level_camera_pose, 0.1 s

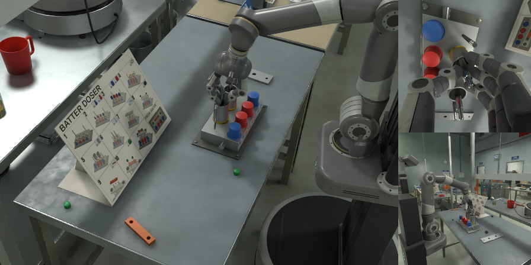R 112 1042 1273, -17 98 5, -95 -18 26, 11, tips 0 -16 175, 30 10 176, 0 18 179, -30 10 176. Base. Camera 2017, 2 69 72, 100 -3 0
R528760568483598505405482526011t500500500i500500500m500500500r500500500 B500500500

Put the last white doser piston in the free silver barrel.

R528760568483598505405482526016t500496500i500505500m500503499r500505500
